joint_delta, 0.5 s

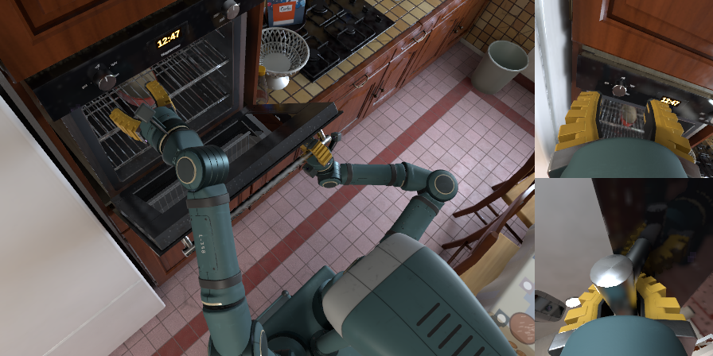R joints 89 61 100 137 -78 -64 45, 405 -244 1406, 27 34 90, 96 0 -29, 0. L joints -37 13 1 59 -62 47 46, 588 105 1682, 99 0 -12, 2 -99 17, 55. Torso joints 160. Camera 114 283 2302, 29 -37 -89, -68 -73 8

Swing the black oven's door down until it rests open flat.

R560593342586263418470501 L502493516498505524324499
